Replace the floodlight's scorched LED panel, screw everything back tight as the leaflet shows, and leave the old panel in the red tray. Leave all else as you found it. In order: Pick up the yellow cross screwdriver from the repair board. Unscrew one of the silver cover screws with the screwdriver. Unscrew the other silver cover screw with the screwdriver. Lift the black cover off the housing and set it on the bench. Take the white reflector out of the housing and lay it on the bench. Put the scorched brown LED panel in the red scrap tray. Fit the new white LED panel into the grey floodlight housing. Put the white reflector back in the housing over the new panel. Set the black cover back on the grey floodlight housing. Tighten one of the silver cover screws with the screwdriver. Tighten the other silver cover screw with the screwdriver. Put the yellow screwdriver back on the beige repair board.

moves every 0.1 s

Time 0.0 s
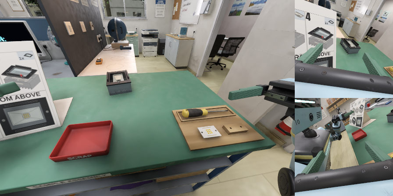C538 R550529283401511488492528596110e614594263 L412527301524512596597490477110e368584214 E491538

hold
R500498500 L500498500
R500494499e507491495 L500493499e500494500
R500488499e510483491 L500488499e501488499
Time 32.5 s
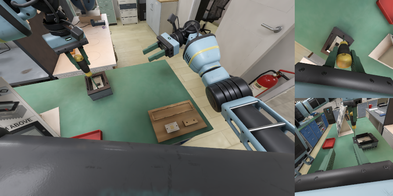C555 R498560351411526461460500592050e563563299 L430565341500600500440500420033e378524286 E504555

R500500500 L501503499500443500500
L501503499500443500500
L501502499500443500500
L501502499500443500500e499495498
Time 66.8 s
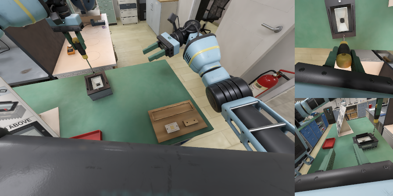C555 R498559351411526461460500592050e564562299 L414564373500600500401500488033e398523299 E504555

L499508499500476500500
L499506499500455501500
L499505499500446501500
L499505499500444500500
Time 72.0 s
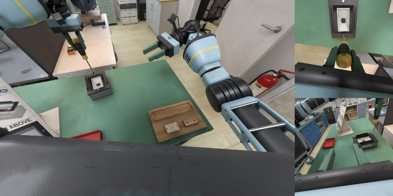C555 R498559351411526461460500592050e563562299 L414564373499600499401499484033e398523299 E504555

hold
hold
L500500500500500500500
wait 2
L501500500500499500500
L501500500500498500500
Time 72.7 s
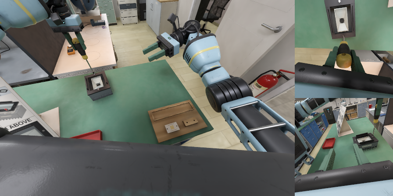C555 R498559351411526461460500592050e564562299 L414564373500600499401499488033e398524300 E504555

L501503500500498500500
L500506500500494500500
L499505500500475500500
L499503499500455500500
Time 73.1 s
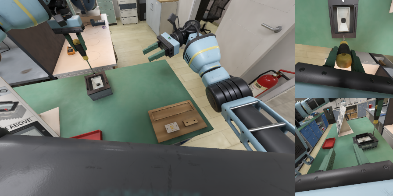C555 R498559351411526461460500592050e563562299 L414565373500600499405499470033e398524300 E504555

L500503499500446501500
L500503499500444501500
L500503499500443500500e497497498
L500503498500443500500
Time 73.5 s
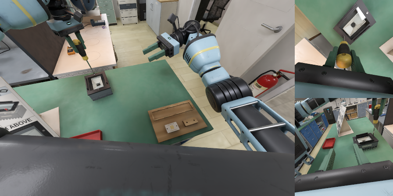C555 R498560351411526461460500592050e563563299 L414565372499600500458499409033e397524299 E504555

L501503498500443500500
L501503499500443500500
L501503499500443500500
L502503499500443500500
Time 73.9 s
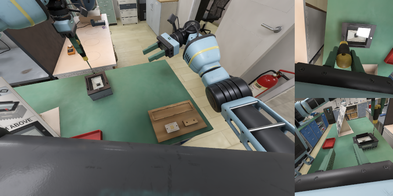C555 R498560351411526461460500592050e563563299 L414565372499600500540500409033e396523299 E504555

L502503499500443500500
L502503500500443500500
L502503500500443500500
L502503501500444500500e501497501
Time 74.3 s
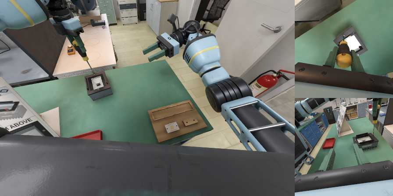C555 R498560351411526461460500592050e563563299 L415565371499600500596501471033e396523298 E504555

L502503501500443500500
L502503501500441500500
L502503502500441500500
L502503502500441500500
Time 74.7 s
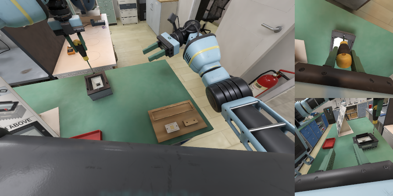C555 R498559351411526461460500592050e563562299 L415565372500600500584500554033e397521298 E504555

L501503502500440500500
L501503502500440500500
L500503502500441500500
L500503502500441500500e502497501
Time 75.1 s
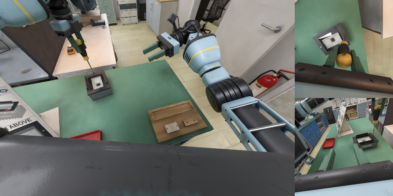C555 R498559351411526461460500592050e563562299 L415565372499600500511500599033e397521299 E504555

L500502502499452500500
L501498501499480500500
L501495500500510500500
L501495499500536499500
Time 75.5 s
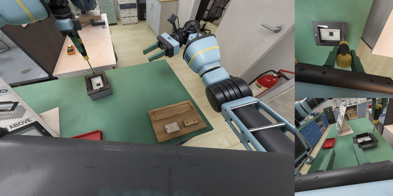C555 R498560351411526461460500592050e563562298 L415564373499600500478500598033e399520299 E504555

L500498498500552499500
L500500498500557499500
L500500498500558499500
L500500498500558499500
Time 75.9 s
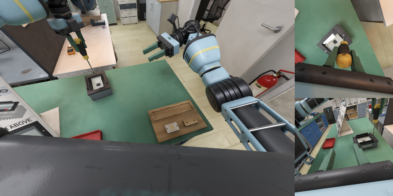C555 R498560351411526461460500592050e563562299 L416563372500600500557500583033e398521299 E504555

L499500499500558499500
L499500499500558499500
L499500499500558499500e498500498
L498500499500558499500
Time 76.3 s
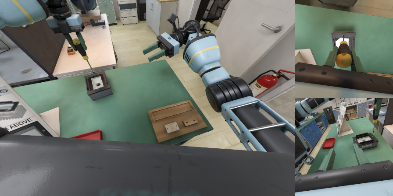C555 R498560351411526461460500592050e563562299 L415564371500600499600500509033e397522298 E504555

L498499500500558499500
L498500500501558499500
L498500500501558499500
L498500501500558499500
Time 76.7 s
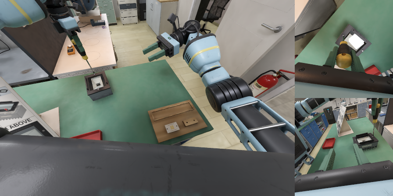C555 R498559351411526461460500592050e563562299 L414563371500600500571500430033e396522298 E504555

L499500501500558499500
L499500501500558500500e502499502
L499500501500558500500
L500500502500558499500
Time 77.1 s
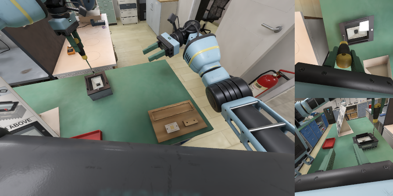C555 R498560351411526461460500592050e563562299 L414563372499600500502500400033e397523298 E504555

L500500502500558499500
L500500502500558499500
L501500502500558499500
L502500501500558500500
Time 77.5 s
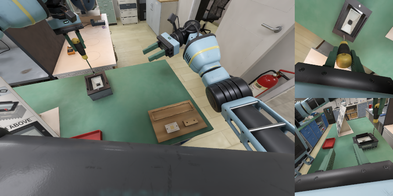C555 R498559351411526461460500592050e563562299 L414564373500600500418500443033e398524299 E504555

L502499501500549500500
L500500501500527500500
hold
hold
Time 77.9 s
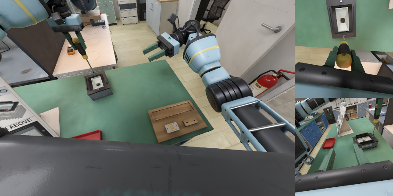C555 R498559351411526461460500592050e563562299 L414563373500600500401499485033e398524300 E504555

hold
L500500499500500500500
hold
L500499500
hold
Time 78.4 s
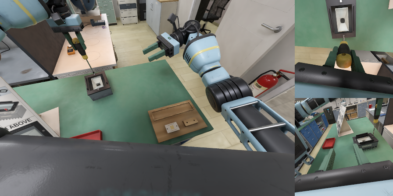C555 R498559351411526461460500592050e563562299 L414563373500600500401499485033e398524300 E504555

hold
L500504500500499500500
L500507500500495500500
L500505500500475500500e498499498
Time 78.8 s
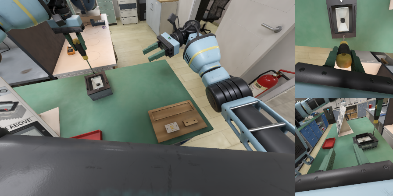C555 R498559351411526461460500592050e563562299 L414565373499600500402499482033e398525300 E504555

L499503499500455500500e498497499
L500503499500445500500
L500503499500443500500
L500503499500443500500
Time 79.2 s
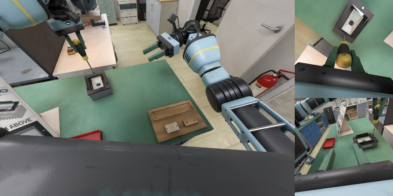C555 R498559351411526461460500592050e563563299 L414565372499600500441499419033e397523299 E504555

L500503498500443500500
L501503499500443500500
L502503499500443500500
L502503499500443500500
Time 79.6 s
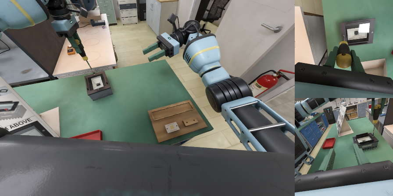C555 R498560351411526461460500592050e563563299 L414565372499600500522500402033e396523299 E504555

L502503499500443500500
L502503499500443500500e498498498
L502503500500443500500
L502503500500443500500
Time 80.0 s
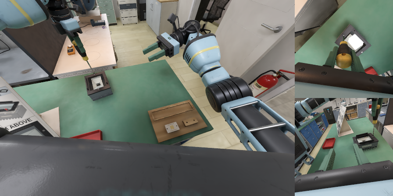C555 R498559351411526461460500592050e563562299 L414565371499600500588501452033e396523298 E504555

L502503500500443500500
L502503501500442500500
L502503501500441500500
L502503502500441500500e502497501
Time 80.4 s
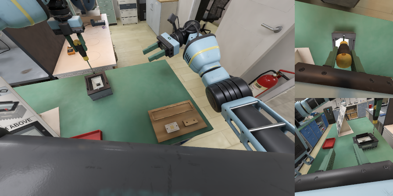C555 R498560351411526461460500592050e563563299 L415565372499600500593501536033e396522299 E504555

L501503502500441500500
L501503502500440500500
L501503502500440500500
L501503502500440501500
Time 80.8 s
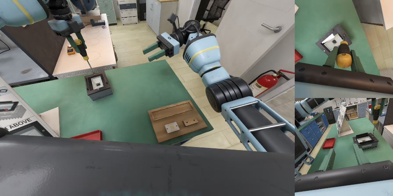C555 R498559351411526461460500592050e563563299 L415564372500600500531500595033e397521299 E504555

L500503502500440501500
L500502502500451500500
L500498501500480499500
L501495500500511499500
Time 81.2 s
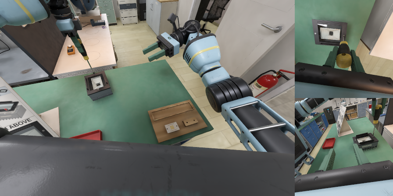C555 R498559351411526461460500592050e563563299 L415564373499600500468500595033e398520299 E504555

L501495499500536499500
L501498498500551499500
L500500498500557499500e498500499
L499500498500558499500
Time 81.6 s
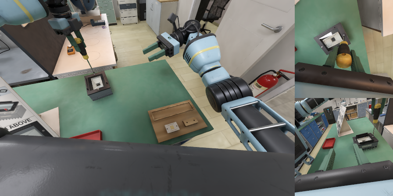C555 R498559351411526461460500592050e563562299 L416563372500600500535500594033e398521299 E504555

L500500498500558500500
L500501498500558500500
L499500499500558499500
L498499499500558499500
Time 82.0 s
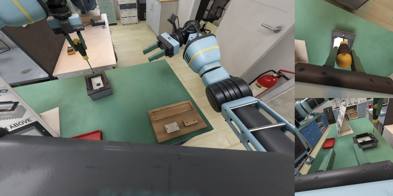C555 R498560351411526461460500592050e563562299 L415563371500600500595500533033e397522298 E504555

L498500499500558499500
L498500500500558499500e499498498
L498500500500558499500
L499499500500558499500
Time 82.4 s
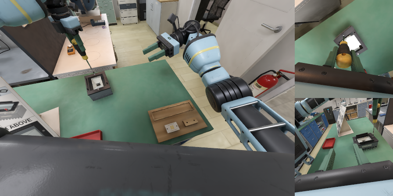C555 R498560351411526461460500592050e563562299 L415563371500600500586500448033e396521298 E504555

L499500501500558499500
L498500502500558499500
L499500501500558499500
L499500501500558499500
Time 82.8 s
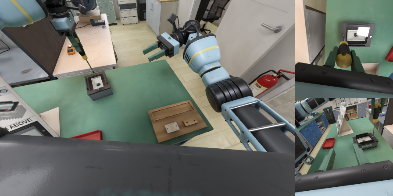C555 R498560351411526461460500592050e563562299 L414563372500600500515500401033e397523298 E504555

L499500501500558499500
L500500502500558499500
L501500502500558500500
L501500502500558500500
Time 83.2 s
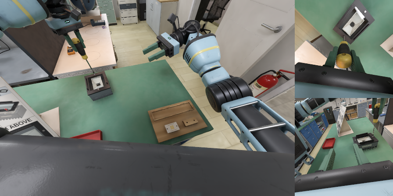C555 R498560351411526461460500592050e563562299 L414563372500600499434499425033e398524299 E504555

L502499502500558499500
L501500501500549499500
L500500500500527500500
L499500500500508500500
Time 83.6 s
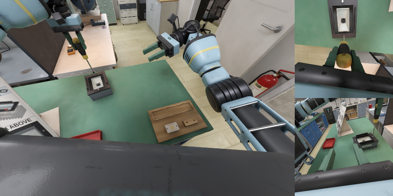C555 R498560351411526461460500592050e563562299 L414563373499600499402499482033e398524300 E504555

hold
hold
hold
L500504500500499500500
L500507500500495500500e498501499
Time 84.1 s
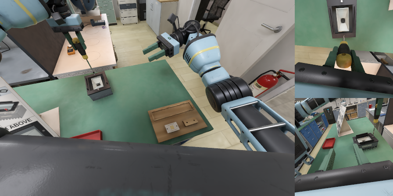C555 R498560351411526461460500592050e563562299 L414563373500600500402499483033e398524300 E504555

L499506499500475500500e497499499
L499504499500455500500e497499498
L499503499500445500500
L499503499500443500500
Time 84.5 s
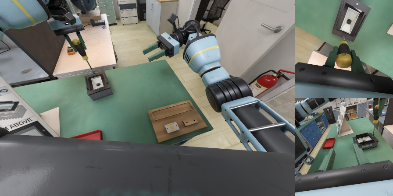C555 R498559351411526461460500592050e563562299 L414565373499600500419499441033e397524299 E504555

L500503498500443500500
L500503498500443501500
L501503499500443501500
L501503499499443500500
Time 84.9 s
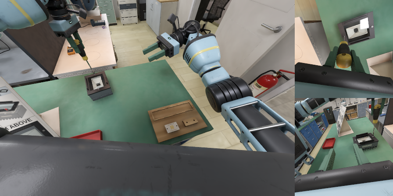C555 R498560351411526461460500592050e563563299 L414565372499600500502500400033e396523299 E504555

L501503499500443500500
L501503499500443500500
L502503499500443500500e499498500
L502503500500443500500
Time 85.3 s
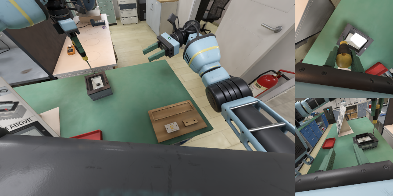C555 R498560351411526461460500592050e563563299 L414565371500600500577500436033e396523298 E504555

L502503500500443500500
L502503501500443500500
L502503501499443501500
L502503501499442501500
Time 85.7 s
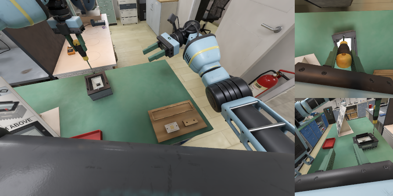C555 R498560351411526461460500592050e563563299 L415565372499600500599501516033e396522299 E504555

L502503501500440500500e501497501
L501503501500440500500
L501503502500440500500
L501503502499440500500
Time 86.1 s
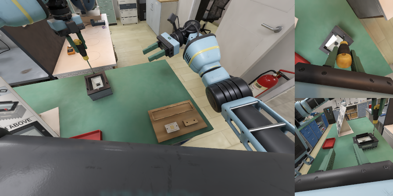C555 R498559351411526461460500592050e563563299 L415564372500600500550500587033e397521298 E504555

L500503502499440501500
L500503502500440501500
L500502501500452500500
L500498501500480500500
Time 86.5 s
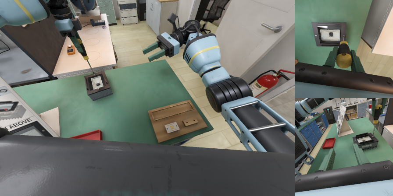C555 R498559351411526461460500592050e563562299 L415564373499600500469500595033e398521299 E504555

L500495500499510499500
L501495499500536499500
L501498498500552499500
L500500498500557499500e498499498
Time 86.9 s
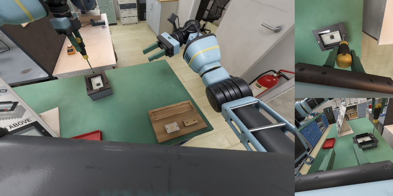C555 R498559351411526461460500592050e563562299 L415563372500600500513500599033e398521299 E504555

L500500498500558499500
L500500498500558499500
L499500498500558499500
L499500499500558499500
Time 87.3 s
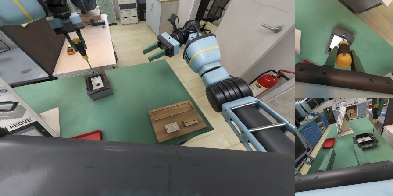C555 R498559351411526461460500592050e564562299 L415563371500600499578500563033e397521298 E504555

L499500499501558499500
L499500500501558499500
L498500500500558499500
L498500500500558499500
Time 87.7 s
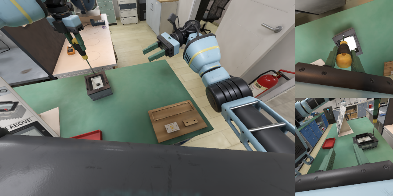C555 R498559351411526461460500592050e564562299 L415563371500600500595500470033e396522298 E504555

L498500500500558499500e500497499
L498500500500558500500
L498499501501558499500
L499501501500558499500
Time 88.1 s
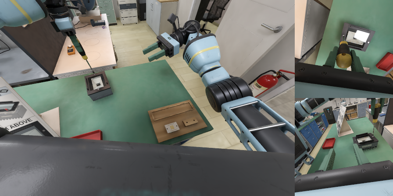C555 R498560351411526461460500592050e563562299 L414563371500600500538500407033e396522298 E504555

L499500502500558499500
L500500502500558499500
L500500502500558500500
L500500502500558500500
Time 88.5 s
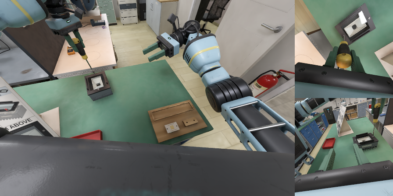C555 R498560351411526461460500592050e563562299 L414563372500600500463500407033e397523299 E504555

L501500501500558499500
L501500501500558499500
L501499501500549499500
L501499501500527500500
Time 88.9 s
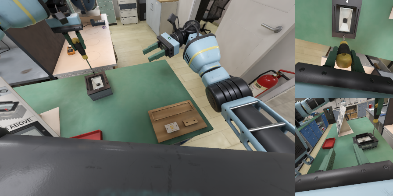C555 R498560351411526461460500592050e563562299 L414563373500600500403500474033e398524300 E504555

hold
hold
L500500500500500500500
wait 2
L500504500500499500500
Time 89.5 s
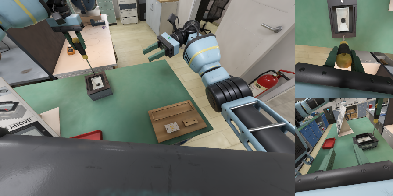C555 R498560351411526461460500592050e563562299 L414563373500600500402500481033e398524300 E504555

L499507500500494500500
L498505499500475500500
L499504499500455500500
L499503499500446501500e497497497
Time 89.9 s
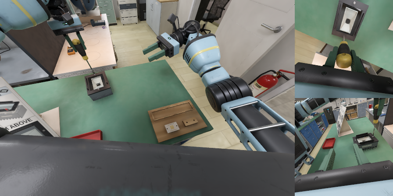C555 R498560351411526461460500592050e563563299 L414565373500600500421500439033e397525299 E504555

L500503498500443501500
L500503498500443501500
L500503499499443500500
L500503499499443500500
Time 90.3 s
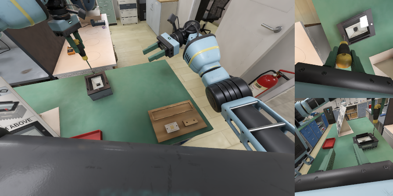C555 R498560351411526461460500592050e563563299 L413564372500600500494500400033e396523299 E504555

L501503498500443501500
L501503498500443501500
L501503499500443500500
L501503500500443500500
